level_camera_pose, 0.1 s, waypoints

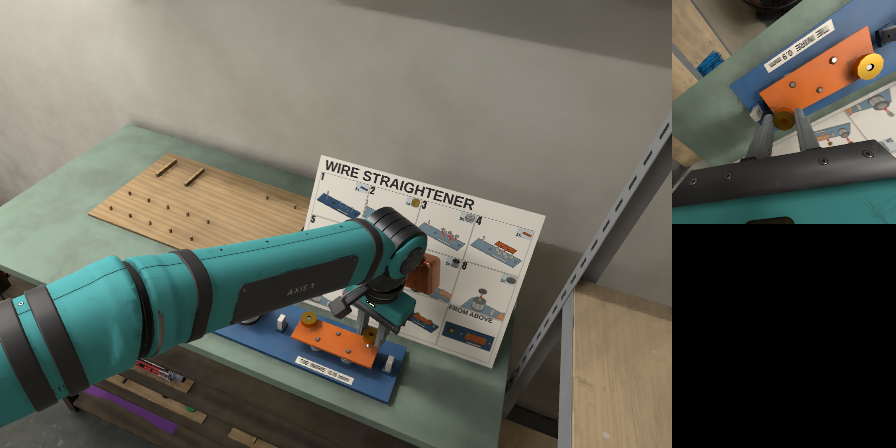R 107 684 479, -1 100 0, -77 0 64, 28. Camera 763, 4 67 74, 100 -7 0
R527671370499600500423500564028

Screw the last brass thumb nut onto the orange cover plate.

R527674370499600500424500565019
